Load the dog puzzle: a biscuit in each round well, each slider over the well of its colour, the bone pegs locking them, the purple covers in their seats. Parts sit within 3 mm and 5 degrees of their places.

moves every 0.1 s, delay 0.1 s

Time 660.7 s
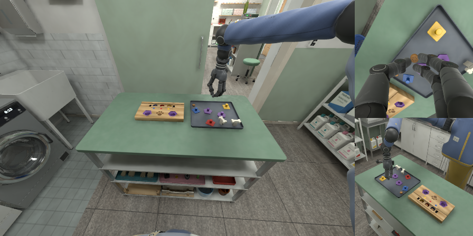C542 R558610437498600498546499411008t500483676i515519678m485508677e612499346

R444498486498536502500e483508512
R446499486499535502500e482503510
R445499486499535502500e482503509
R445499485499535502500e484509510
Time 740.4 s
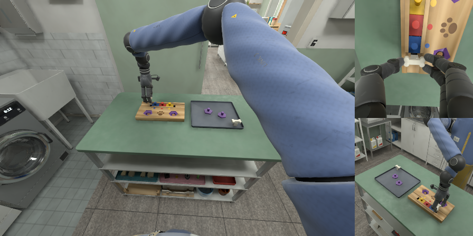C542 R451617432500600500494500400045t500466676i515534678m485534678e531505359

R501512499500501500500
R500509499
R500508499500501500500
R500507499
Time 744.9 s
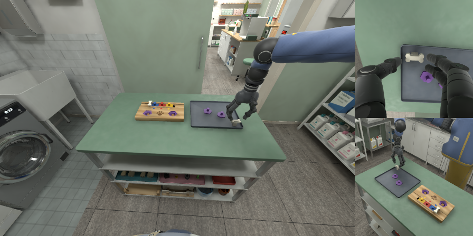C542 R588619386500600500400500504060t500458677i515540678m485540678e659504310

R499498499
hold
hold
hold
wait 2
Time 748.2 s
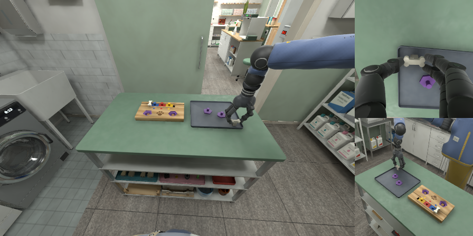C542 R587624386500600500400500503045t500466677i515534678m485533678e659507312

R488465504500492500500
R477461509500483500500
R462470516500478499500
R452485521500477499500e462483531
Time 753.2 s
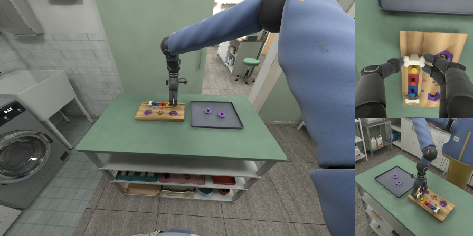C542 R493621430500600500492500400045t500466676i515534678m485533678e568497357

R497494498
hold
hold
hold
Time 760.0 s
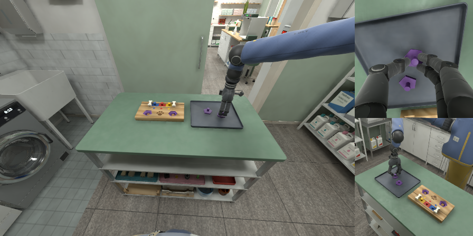C542 R574629410500600500473500404013t500481677i515517678m485517678e638503331

Rt500505500i500495500m500494500
Rt500500499i500499500m500494500
Rt500503499i500497499m500498499
Rt500507497i500495498m500497498
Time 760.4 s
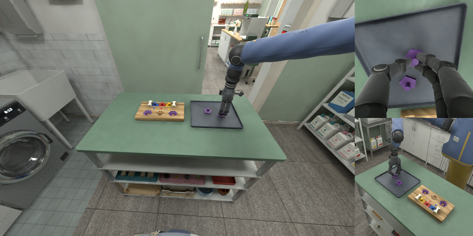C542 R574628410500600500473500404009t500482677i515516679m485513679e638503331

Rt500509497i500494498
Rt500507497i500495498
Rm500496499
Ri500494498m500496498
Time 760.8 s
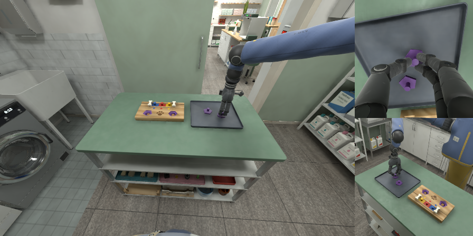C542 R574629410500600500473500404007t500484676i515515678m485513678e638503331

hold
hold
R499489499t500507498
R498478499500501500500
R494465499500502500500
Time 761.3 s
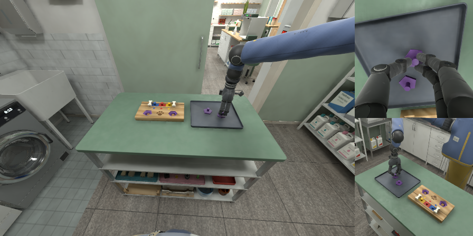C542 R574626410500600500473500404007t500484677i515515678m485513678e638501330

R487459498500503500500i500493497
R472463498500503500500t500507497m500495498e484482503
R458475497500503500500e476486511
R448488497499504500500t500508497i500492497e471494518
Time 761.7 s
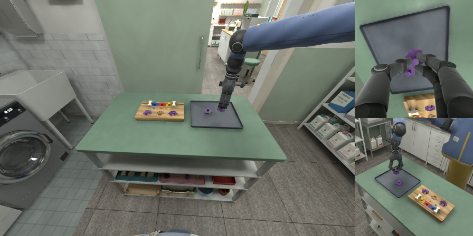C542 R566612410500600500469500405007t500485677i515515678m485513678e632494331

R445495496499504500500e470500521
R445499496500504500500e469502521
R445498496500504500500e468501520
R445499495500504500500e467502520
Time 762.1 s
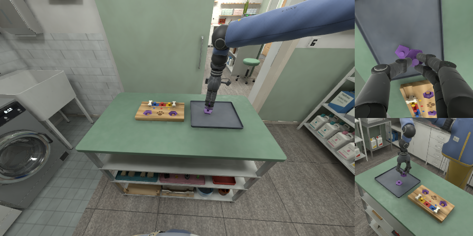C542 R544610409500600500464500407007t500485677i515515678m485513678e619492339

R444498495500504501500e466503520
R445499496500504501500e465504519
R444499496500504501500e463504519
R444499496500504500500
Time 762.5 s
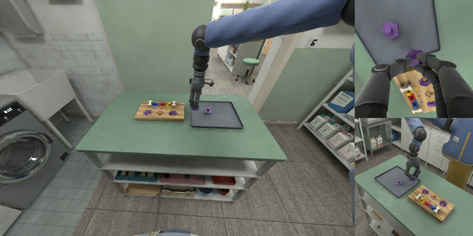C542 R522610407500600500458500409007t500485677i515515678m485513678e604492346

R445500496500504500500
R449506496500504500500
R455512497500503501500
R471517497501502501500e478513512
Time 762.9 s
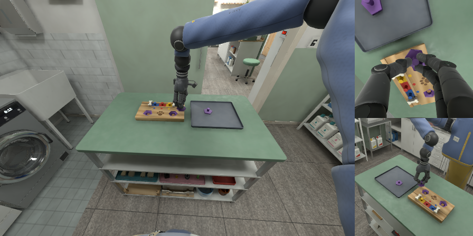C542 R500612406501600499453500412007t500485677i515515678m485513678e588496353

R486516498
R496510498
R499503499500500500500
hold
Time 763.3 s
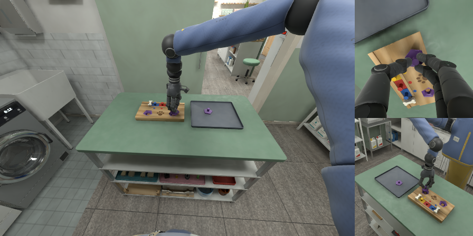C542 R495618406500600500452500412007t500485677i515515678m485513678e585498355

hold
R499499499
hold
hold
hold
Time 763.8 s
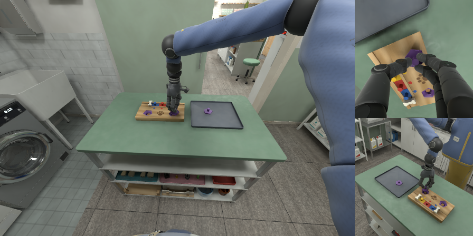C542 R495618406500600500452500412007t500485677i515515678m485513678e585498355

hold
hold
R500499499
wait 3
R493503503499502501500
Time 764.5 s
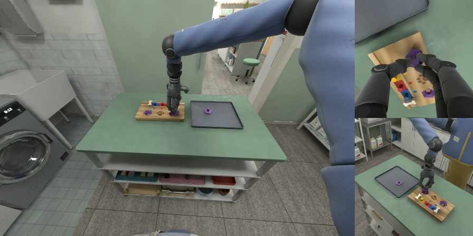C542 R495618406500600500452500412007t500485677i515515678m485513678e586498355

R489507507497503501500
R491509506
R496508503
R499507499
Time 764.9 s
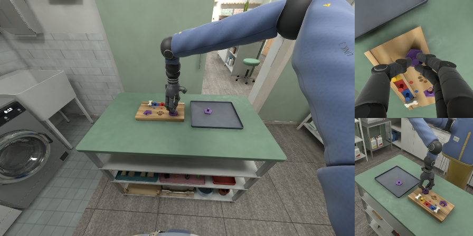C542 R492621408499600497450497414007t500485677i515515678m485513678e582502357

R500506498m500496499
hold
hold
hold
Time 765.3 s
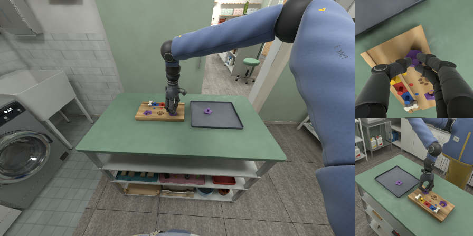C542 R492623408499600497450497414007t500485677i515515678m485513678e582503358

Rt500506498i500494498m500497499
Rt500502499i500498499m500499499
Rt500499500i500501500m500501500
Rt500498500i500502500m500502500
Rt500497500i500503500m500503500
Rt500496500i500504500m500505500
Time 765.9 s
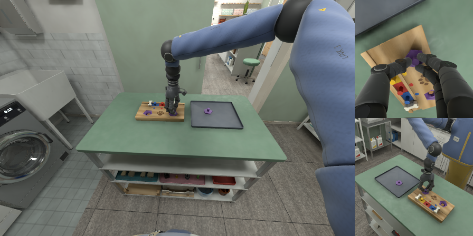C542 R492623408499600497450497414010t500483677i515517678m485514678e583503358

Rt500492500i500508500m500510500
Ri500506500m500510500
Ri500503500m500506500
Rm500501500
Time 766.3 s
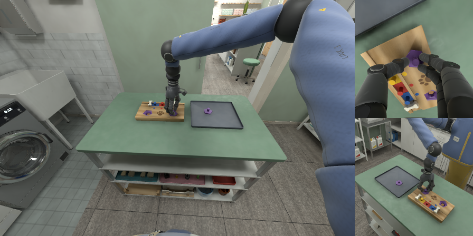C542 R492623408499600497450497414026t500476677i515524678m485524678e583503358

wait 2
R499498499
R499493499
R501486500
R508474501
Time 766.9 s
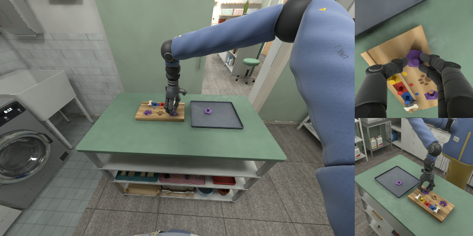C542 R492622408499600497450497414027t500475677i515524678m485524678e583502357

R519466503e514481488
R535471506501499500500e525483486
R548483509501498500500e533491487
R555494511500498500500e537498488
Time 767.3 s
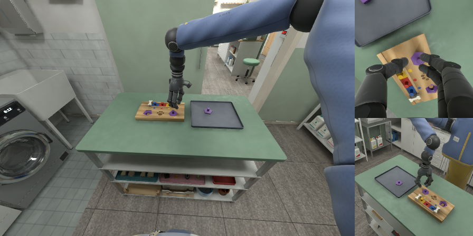C542 R503611410499600498451498413027t500475677i515524678m485524678e594495351

R556498511500498499500e535500488
R556499510501498499500e533500487
R555498510501498499500
R555498510501498499500
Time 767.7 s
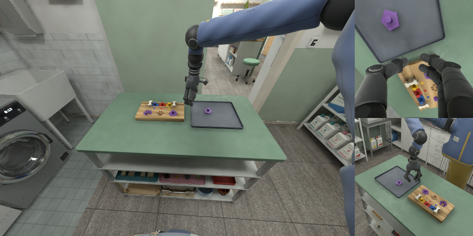C542 R527610415499600499453498412027t500475677i515524678m485524678e608494345

R554501510501498499500
R549513509501498499500e525509492
R540524508e520514496
R524527504
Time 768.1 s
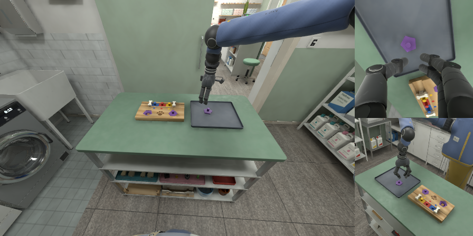C542 R548614420499600500456499410027t500475677i515524678m485524678e619497341

R509522501
R501512499
hold
hold
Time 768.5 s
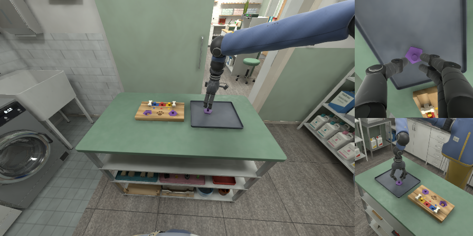C542 R553622420500600500456500410027t500475677i515524678m485524678e621501342

hold
R499498499500499500500
hold
hold
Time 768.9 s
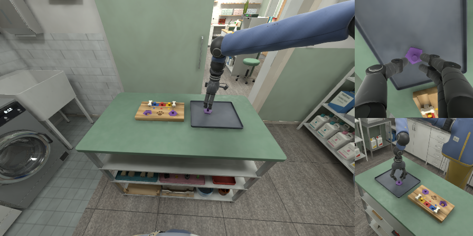C542 R553622420500600500457500410027t500475677i515524678m485524678e621501342

R499499499
hold
R499503499t500501500i500499500m500499500
R499510500500499500500
R500515500
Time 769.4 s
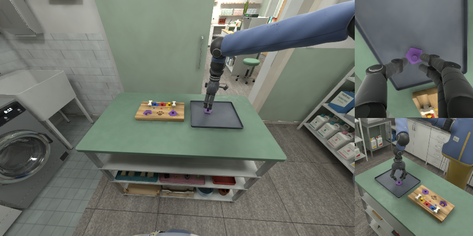C542 R553624420500600500457500410025t500475677i515524678m485523678e621502343

R499514499
R499509499
hold
hold
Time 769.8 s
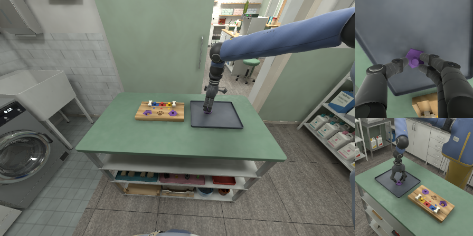C542 R553629420500600499457499409025t500476677i515523678m485523678e621505343

hold
hold
Rt500504500i500495500m500497500
Rt500505500i500494500m500496500
Rt500505500i500494500m500496501
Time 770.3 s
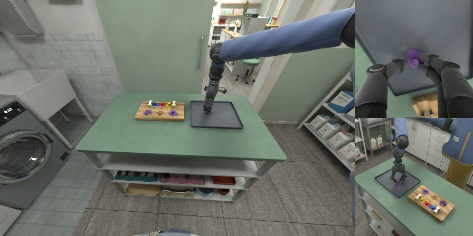C542 R553628421500600500457500409019t500479677i515520679m485521678e621505343

Rt500505500i500494499m500496500
Rt500505500i500494500m500495500
Rt500505500i500494500m500494500
Rt500501500i500500499m500495500
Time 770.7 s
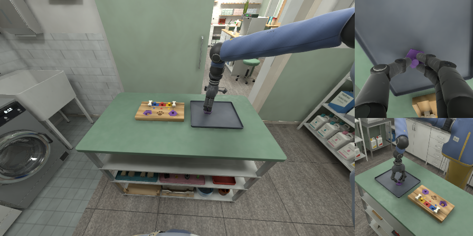C542 R553628421500600500457500409009t500483677i515514679m485516678e621505343

Rt500502499i500498499m500499499
Rt500505497i500496498m500498498
Rt500507497i500495498m500497498
hold
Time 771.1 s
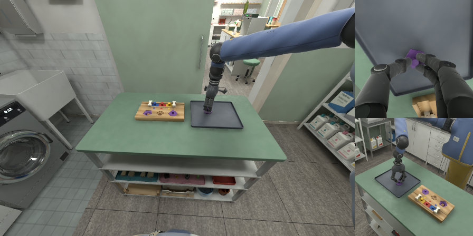C542 R553628421500600500457499409008t500484676i515514678m485516678e621505343

hold
R499489499
R498479498e497489497
R494465498501501500500
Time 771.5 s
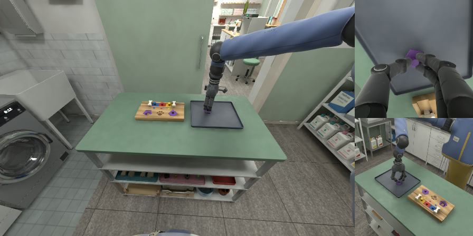C542 R553625420500600500457500410008t500485676i515514678m485516678e621502342

R487458497500503500500
R473462496500505500500
R458475494499505499500t500506498i500495499m500496499
R448488493500505499500i500494498m500495498e468495514
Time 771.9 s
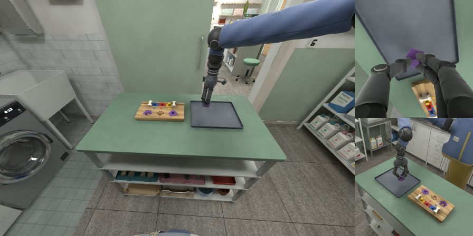C542 R543611419500600500452500412008t500485676i515514678m485515678e615495343

R445496492500505500500t500507497e467499516
R446499491500506500500e468503516
R446499491500506500500e466505516
R445498492500505500500e464504515
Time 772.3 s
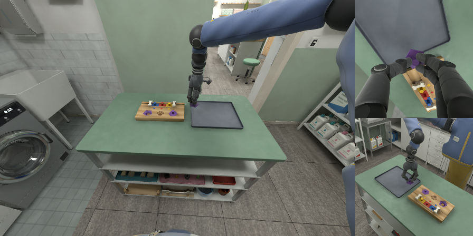C542 R521610416500600500445500416007t500485676i515514678m485515678e601495348

R445498492500505501500t500505498m500496499e463505515
R445499492500505501500t500504499i500495499m500497499e463506514
R446500492500505500500e460503512
R445499492500505500500e454493507
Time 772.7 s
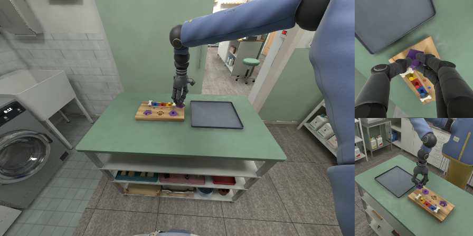C542 R499610413500600500439500420008t500484677i515514678m485515678e585495354

R445498492500505501500t500505498i500495498e454492505
R445498492500505501500e456499506
R446499491500506500500t500506498m500496499
R446499492500506500500i500495498
